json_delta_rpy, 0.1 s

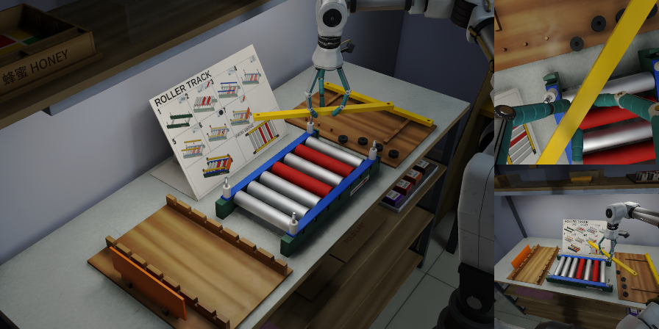R 583 -232 977, 0 -1 -100, -71 70 0, 37, tips 0 -15 201, 25 15 199, -25 16 200. Base. Camera -110 938 1815, 51 -61 -61, -77 -64 -1

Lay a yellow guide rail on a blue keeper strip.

{"arm": {"position": {"x": 6.3, "y": 25.6, "z": -1.5}, "rotation": {"roll": 0.1, "pitch": -0.1, "yaw": 6.5}, "grip": 0.13}}
